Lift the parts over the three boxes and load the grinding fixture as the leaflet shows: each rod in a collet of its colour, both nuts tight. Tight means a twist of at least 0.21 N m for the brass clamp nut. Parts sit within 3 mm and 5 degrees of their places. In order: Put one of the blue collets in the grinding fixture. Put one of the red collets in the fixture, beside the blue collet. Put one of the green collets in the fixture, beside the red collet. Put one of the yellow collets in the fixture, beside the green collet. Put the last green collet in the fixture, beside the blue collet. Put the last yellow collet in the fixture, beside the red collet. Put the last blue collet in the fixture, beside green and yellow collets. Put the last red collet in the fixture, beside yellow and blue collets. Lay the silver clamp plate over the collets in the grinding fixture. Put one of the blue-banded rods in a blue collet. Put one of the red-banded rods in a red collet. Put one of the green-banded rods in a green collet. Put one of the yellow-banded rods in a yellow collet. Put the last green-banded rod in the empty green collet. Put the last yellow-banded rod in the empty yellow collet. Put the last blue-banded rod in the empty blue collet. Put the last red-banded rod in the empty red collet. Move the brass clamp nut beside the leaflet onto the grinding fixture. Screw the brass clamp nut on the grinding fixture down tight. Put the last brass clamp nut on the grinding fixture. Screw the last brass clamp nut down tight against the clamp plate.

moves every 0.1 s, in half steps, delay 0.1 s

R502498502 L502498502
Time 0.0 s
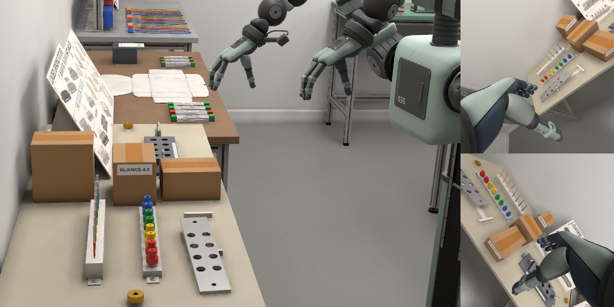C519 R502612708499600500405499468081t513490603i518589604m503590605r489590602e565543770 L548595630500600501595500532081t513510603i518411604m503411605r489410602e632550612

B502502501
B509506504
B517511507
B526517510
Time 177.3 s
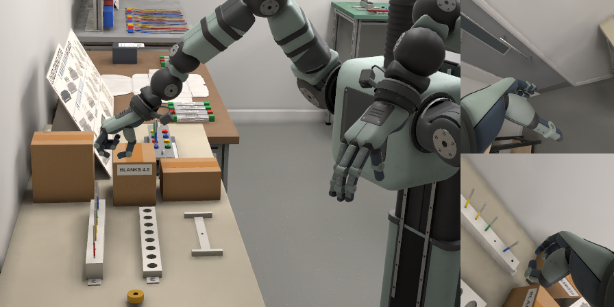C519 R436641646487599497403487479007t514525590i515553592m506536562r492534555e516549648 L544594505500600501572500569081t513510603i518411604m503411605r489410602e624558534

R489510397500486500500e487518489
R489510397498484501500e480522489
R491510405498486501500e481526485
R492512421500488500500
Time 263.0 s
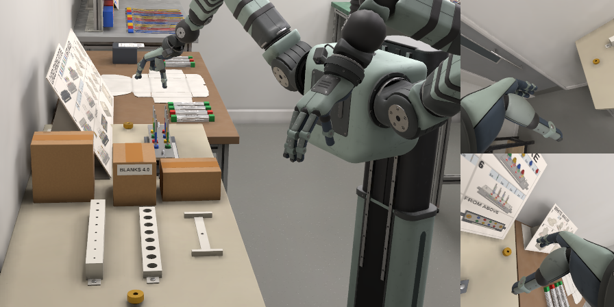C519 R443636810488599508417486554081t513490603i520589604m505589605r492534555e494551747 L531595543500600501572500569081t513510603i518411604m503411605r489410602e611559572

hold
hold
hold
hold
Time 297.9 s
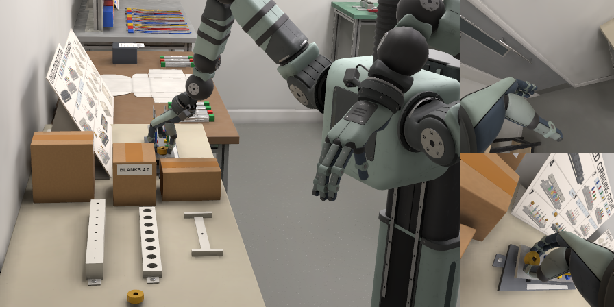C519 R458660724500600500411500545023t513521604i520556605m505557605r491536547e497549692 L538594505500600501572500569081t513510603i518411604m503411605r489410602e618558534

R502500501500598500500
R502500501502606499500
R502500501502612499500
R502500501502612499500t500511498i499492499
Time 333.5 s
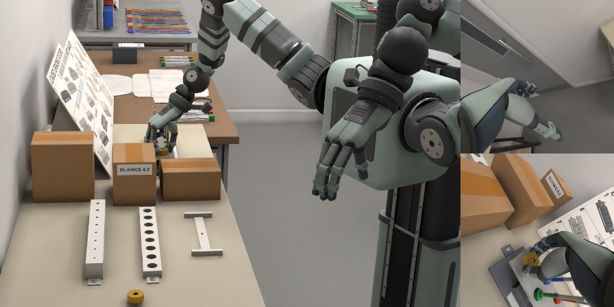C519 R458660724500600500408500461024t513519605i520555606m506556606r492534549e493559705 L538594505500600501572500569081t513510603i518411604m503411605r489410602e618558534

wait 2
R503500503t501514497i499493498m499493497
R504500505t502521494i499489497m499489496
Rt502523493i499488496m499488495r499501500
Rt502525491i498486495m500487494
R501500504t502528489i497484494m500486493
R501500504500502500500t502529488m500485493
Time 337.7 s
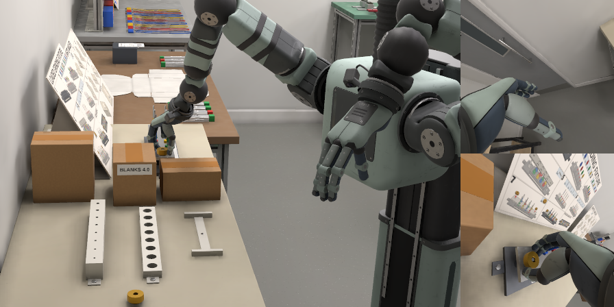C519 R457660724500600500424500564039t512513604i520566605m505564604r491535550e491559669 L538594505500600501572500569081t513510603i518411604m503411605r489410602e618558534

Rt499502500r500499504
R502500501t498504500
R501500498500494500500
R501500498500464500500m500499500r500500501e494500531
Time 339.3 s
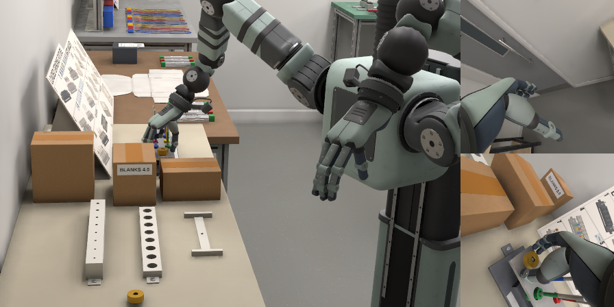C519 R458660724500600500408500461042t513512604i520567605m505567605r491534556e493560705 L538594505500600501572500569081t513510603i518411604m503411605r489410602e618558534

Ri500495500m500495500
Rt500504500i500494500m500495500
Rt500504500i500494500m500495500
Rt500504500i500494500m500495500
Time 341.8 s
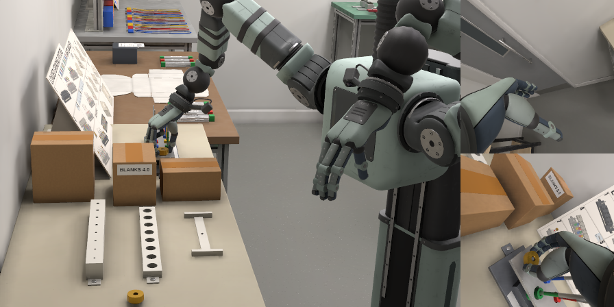C519 R458661724500600500408500461022t514521604i520555605m505555605r491536547e493560705 L538594505500600501572500569081t513510603i518411604m503411605r489410602e618558534

R502498501500530500500e494494473
R502498501500532500500
R502498501500534500500
R501498502500534500500
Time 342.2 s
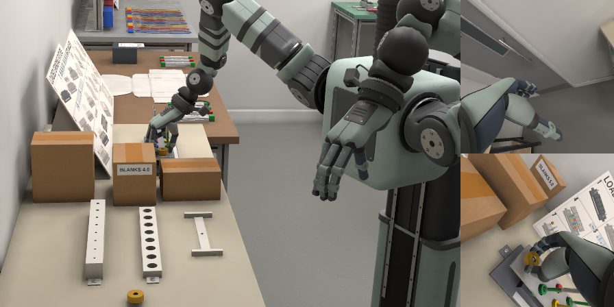C519 R458661724500600500402500481021t509522604i520555605m506556605r491536547e492559701 L538594505500600501572500569081t513510603i518411604m503411605r489410602e618558534

R501498504502534499500t509529488i498485495m499484493
R501498504502534499500
R502498506500534500500t512529488
R502498506500534500500
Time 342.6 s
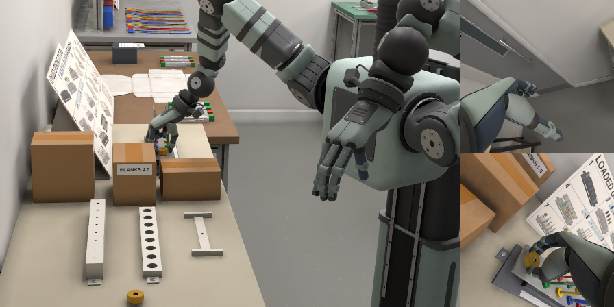C519 R458661724500600500400500505020t505522603i522553605m507556605r491536547e491557694 L538594505500600501572500569081t513510603i518411604m503411605r489410602e618558534

R502498506502534499500t515530488m497484493
R502498506502534499500
R504498505500536500500t518530488
R502498499500536500500i495484495m500488495
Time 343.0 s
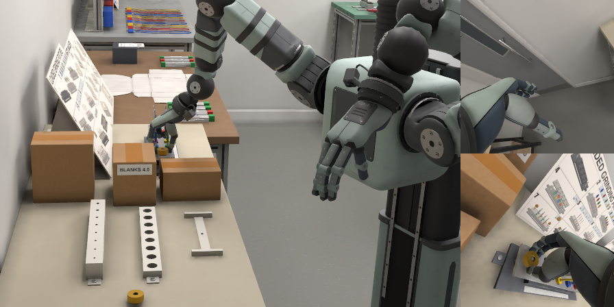C519 R458661725500600500404500529018t506523603i522554605m505553604r491536547e491557686 L538594505500600501572500569081t513510603i518411604m503411605r489410602e618558534

R501498498500534500500t517529487i495483494
R501498496500534500500
R500498492500534500500t516528488i497481493m499493497
R497498490500534500500
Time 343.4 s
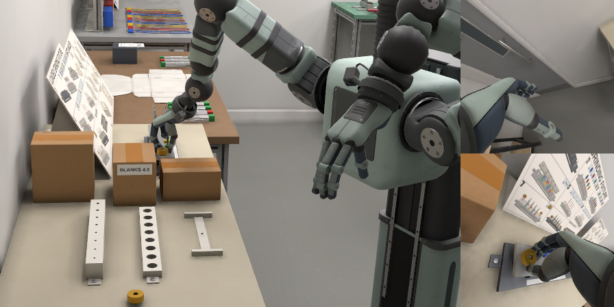C519 R459661726500600501415500552014t509525603i519556606m505548602r491536547e490558676 L538594506500600500573500569081t513510603i518411604m503411605r489410602e618558534

R492498488498526501500i498480492m499500500
Rm500502501
hold
hold
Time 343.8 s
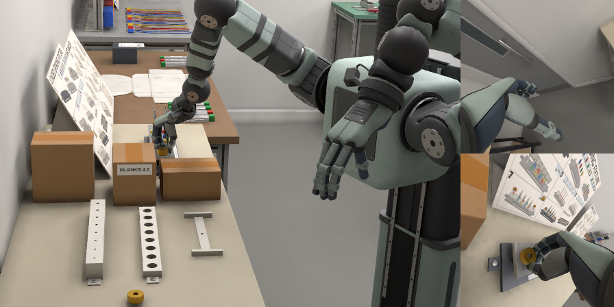C519 R459661726501600501424500564010t509527603i519556606m504545601r491536547e490560669 L538594505500600501572500569081t513510603i518411604m503411605r489410602e618558534

Rt509513496i499489497
Rt500501500i500501500m500499500
Rt501500500m500500499
Rt502500500i500501500
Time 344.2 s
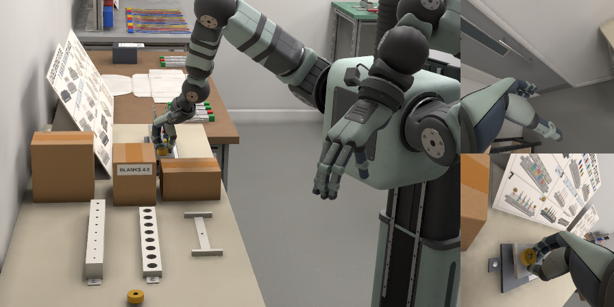C519 R459661726500600501424500564013t506526603i519557606m504546602r491536547e490560668 L538594505500600500572500569081t513510603i518411604m503411605r489410602e618558534

Rt503500500m500501500
Rt503500500i500501500m500501500
Rt504496500i500505500m500506501
Rt506491500i500508499m501514502r500499504
Rt509486501i501510500m501520503r500498505
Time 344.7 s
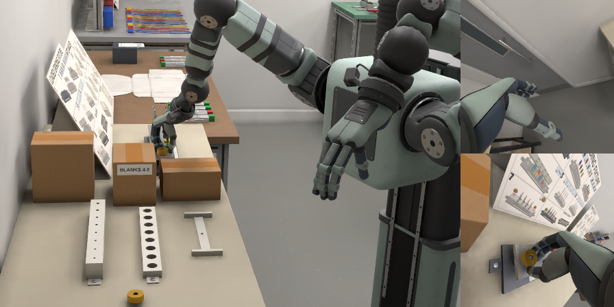C519 R458660725500600501424500564022t507521603i519560606m504551602r491536547e490560668 L538594505500600501572500569081t513510603i518411604m503411605r489410602e618558534

R499500496500500500500t508488501i501506500m502519502r500498506
Rt504493501i501502500m501508501r500499504
Rt499500501m500500501r500500503
R505498503t498503500
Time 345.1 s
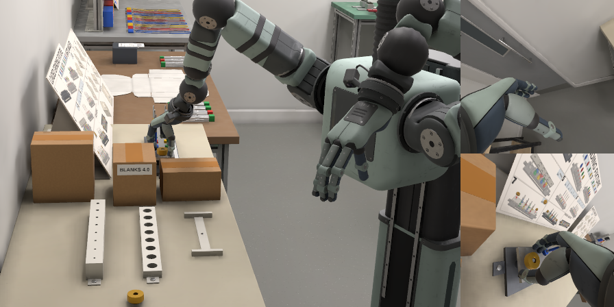C519 R457661724500600501423499564047t515509604i520567605m505570605r491534554e490560667 L538594505500600501572500569081t513510603i518411604m503411605r489410602e618558534

Rt498503500m500498500
R502488501r500500501
R500468500
R495448489500496500500
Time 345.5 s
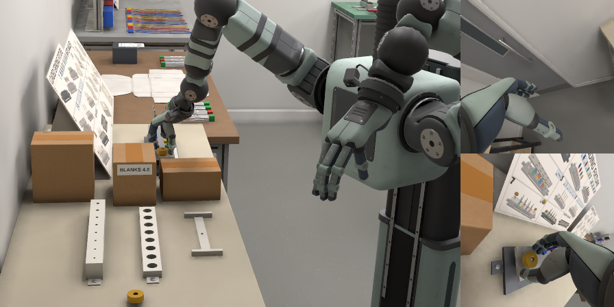C519 R458659724500600501423500564042t513512605i520567605m505567605r491534555e491559668 L538594505500600501572500569081t513510603i518411604m503411605r489410602e618558534

R487432468498492501500
R479430450500488500500
R472436431500484500500e552476441
R471454415500480500500
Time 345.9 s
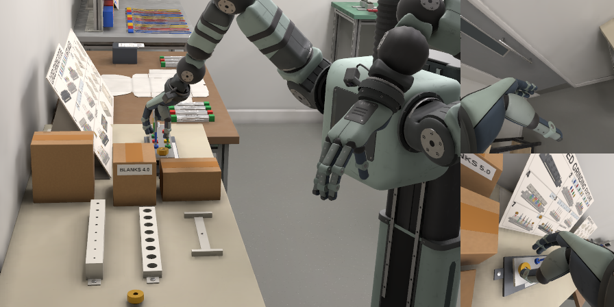C519 R454645716500600501419499559042t513512605i520567605m505567605r491534556e500551662 L538594505500600501572500569081t513510603i518411604m503411605r489410602e618558534

R474472403500476500500
R481488399500476500500
R487498398498476499500e538492466
R491500396498476499500e541478490
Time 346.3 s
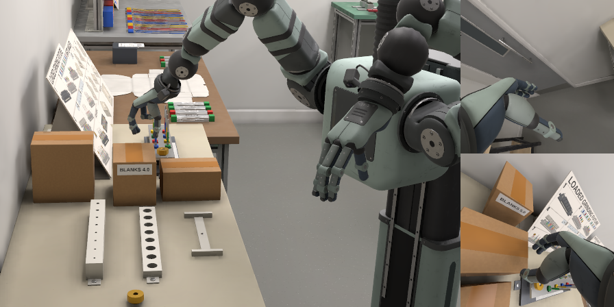C519 R449640698500600501411499547042t513512605i520567605m505567605r491534556e510549649 L538594505500600501572500569081t513510603i518411604m503411605r489410602e618558534

R497500397498478501500e542472502
R504500399500478500500e539476505
R509500395500478500500e534478509
R514500396498476501500e529478513
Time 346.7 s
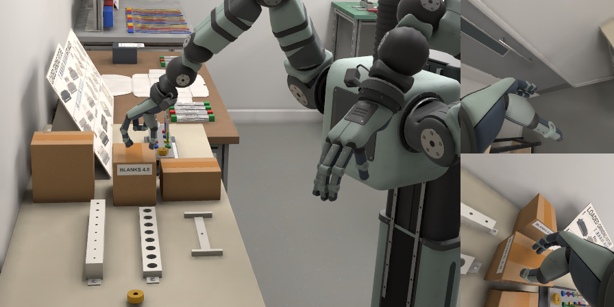C519 R449640673500600501404500529042t513512605i520567605m505567605r491534556e519544648 L538594505500600501572500569081t513510603i518411604m503411605r489410602e618558534

R520498396498476501500e521480517
R525498399500476500500e516484520
R526500401500476500500e506488521
R525500399498476501500e498494515
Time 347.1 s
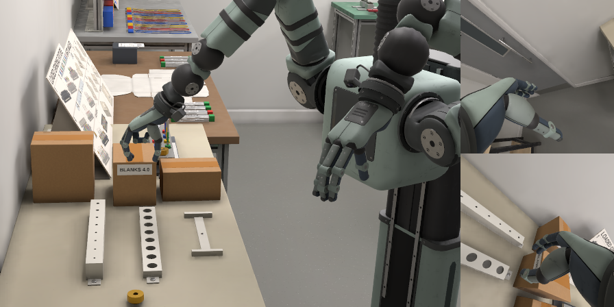C519 R453640650500600501401500512042t513512605i520567605m505567605r491534556e525540651 L538595505500600501572500569081t513510603i518411604m503411605r489410602e618558534

R523500398498478501500e493500504
R519506401499480498500e486508494
R516512404499480498500e474516489
R509518410498478501500e473522479
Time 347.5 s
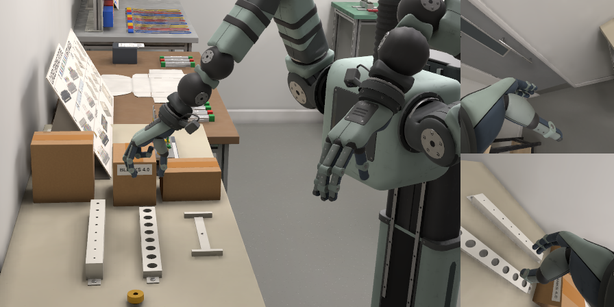C519 R458641628500600501400500496042t513512605i520567605m505567605r491534556e524540653 L538594505500600501572500569081t513510603i518411604m503411605r489410602e618558534

R504524412498474501500e475528470
R503528410500474500500e465536473
R502528406498476501500e466540468
R501530402498476501500e467546464
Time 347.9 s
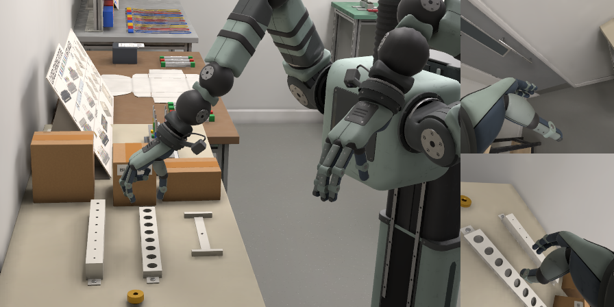C519 R459646608500600501403500478042t513512605i520567605m505567605r491534556e518545647 L538594505500600501572500569081t513510603i518411604m503411605r489410602e618558534

R501530402498476501500e466550462
R503530401500476500500e465556464
R501530402500476500500e469560463
R501530402498478501500e472566462
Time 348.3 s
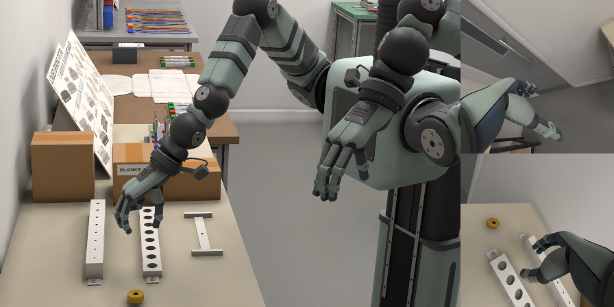C519 R459653585500600501408501460042t513512605i520567605m505567605r491534556e511555640 L538594505500600501572500569081t513510603i518411604m503411605r489410602e618558534

R501528402498478501500e477572463
R501528410498478501500e478574467
R501526425498480501500e487568468
R502528448498486501500e494558473
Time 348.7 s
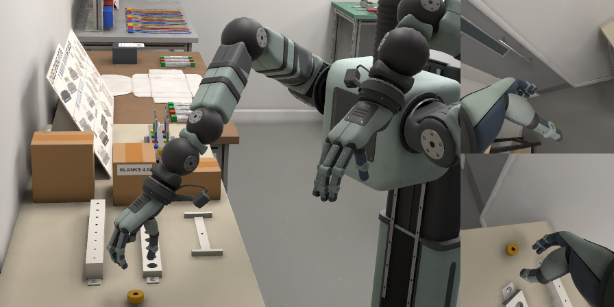C519 R459659567500600501415501448042t513512605i520567605m505567605r491534556e506570632 L538594505500600501572500569081t513510603i518411604m503411605r489410602e618558534

R502532472e491552482
R502528491e490538493
R500514500
hold
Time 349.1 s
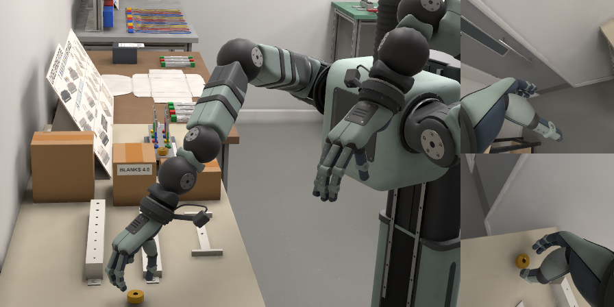C519 R459666559500600500418500442042t513512605i520567605m505567605r491534556e504580629 L538594505500600501572500569081t513510603i518411604m503411605r489410602e618558534

hold
hold
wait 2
R499498504
hold
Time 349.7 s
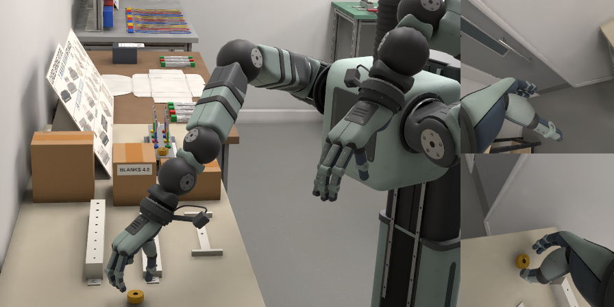C519 R459666559500600500418500442042t513512605i520567605m505567605r491534556e504580628 L538594505500600501572500569081t513510603i518411604m503411605r489410602e618558534

hold
R501498504
hold
R501500504
R501514502
R498530501
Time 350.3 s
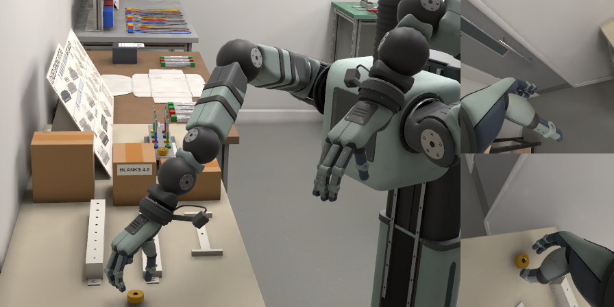C519 R458666559500600500418500442042t513512605i520567605m505567605r491534556e504580629 L538594505500600501572500569081t513510603i518411604m503411605r489410602e618558534

R498536501
R501530502
R501516502
hold
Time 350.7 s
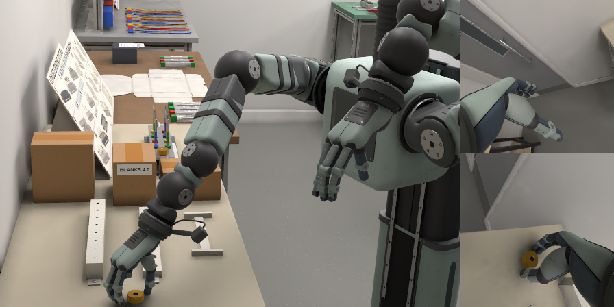C519 R458673558500600500418500442042t513512605i520567605m505567605r491534556e503586627 L538594505500600501572500569081t513510603i518411604m503411605r489410602e618558534

R501500504
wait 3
Rt500503500i500497500m500497500
Rt500505500i500495500m500495500
hold
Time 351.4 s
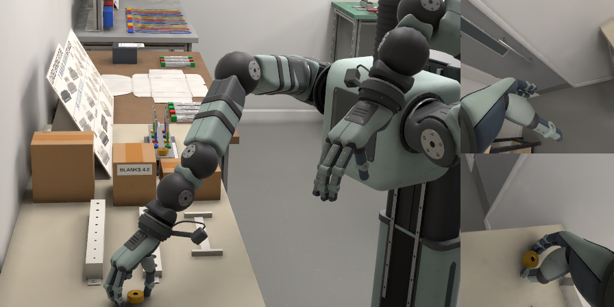C519 R458673558500600500418500442040t513513605i520566605m505566605r491534556e503586627 L538594505500600501572500569081t513510603i518411604m503411605r489410602e618558534

Rt500504500i500495500m500495500
Rt500504500i500495500m500496500
Rt500504500i500495500m500496500
Rt500504500i500495500m500496500
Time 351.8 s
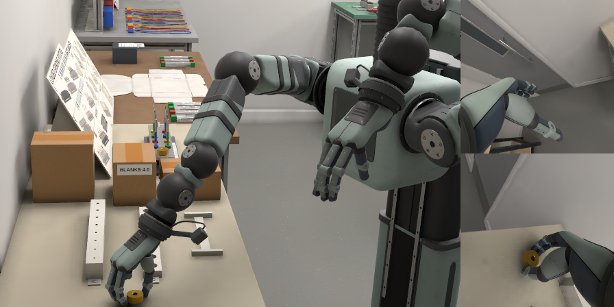C519 R458673558500600500418500442031t513517605i520562605m505560605r491534556e503586627 L538594505500600501572500569081t513510603i518411604m503411605r489410602e618558534

Rt500505500i500495500m500496500
Rt500502500i500495500m500496500
Rt500499500i500499500m500496501
Rt500503499i500498499m500499500
